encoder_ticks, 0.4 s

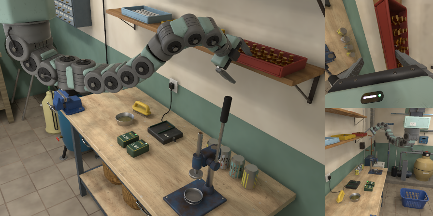R joints -34 30 -2 13 40 -34 58, 587 626 1500, -2 77 -63, -2 63 77, 110. Torso joints 507. Base. Camera 1263 -254 1906, -69 53 -49, 59 81 3
1658,2384,2031,2196,2499,1663,2706,110,507,0,0,2048

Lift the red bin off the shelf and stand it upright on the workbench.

1687,2357,2028,2222,2559,1676,2717,110,507,0,0,2048
